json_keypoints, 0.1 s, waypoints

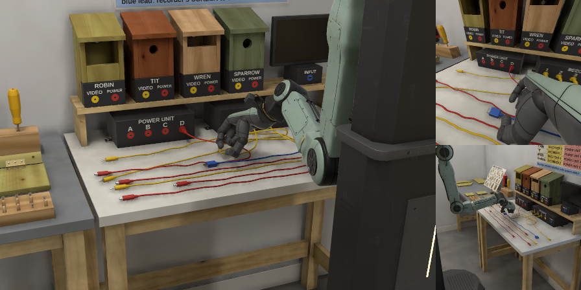R 576 49 36, 0 51 -86, 100 0 0, 20, tips 22 29 129, 23 83 130, 8 53 90, -14 48 80. Base. Camera -778 624 630, 86 -35 -36, -38 -93 1
{"arm": {"points": [576.6, -12.3, 139.2, 556.3, 49.3, 36.3, 596.0, 49.4, 36.2], "thumb": [22.0, 29.2, 128.5], "index": [22.7, 83.5, 130.5], "middle": [7.5, 52.5, 89.6], "ring": [-13.6, 48.5, 79.6]}, "base": [0.0, 0.0, 0.000]}

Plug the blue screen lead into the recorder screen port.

{"arm": {"points": [575.4, -1.3, 130.7, 557.3, 61.1, 28.2, 593.9, 60.9, 28.2], "thumb": [22.0, 32.2, 128.5], "index": [22.7, 79.5, 130.5], "middle": [7.5, 52.3, 89.6], "ring": [-13.6, 48.4, 79.4]}, "base": [-0.1, 0.0, 0.001]}
